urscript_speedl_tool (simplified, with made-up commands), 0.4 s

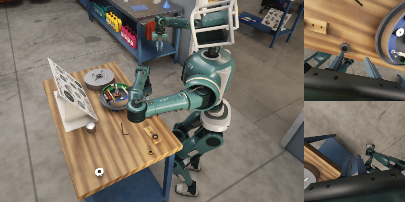R 60 742 1412, 0 100 0, 100 0 -1, 16. L -44 836 948, -1 100 1, -54 -1 84, 62. Base. Camera 947, 0 67 75, 100 -1 0

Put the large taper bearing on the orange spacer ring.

right: speedl(in_tool([0.000, 0.000, 0.000, 0.00, 0.00, 0.00]), a=5)
right: rq_move(218)
left: speedl(in_tool([-0.022, -0.085, 0.112, 0.00, -0.01, -0.04]), a=5)
left: rq_move(109)
set_base([0.000, 0.000, 0.000])
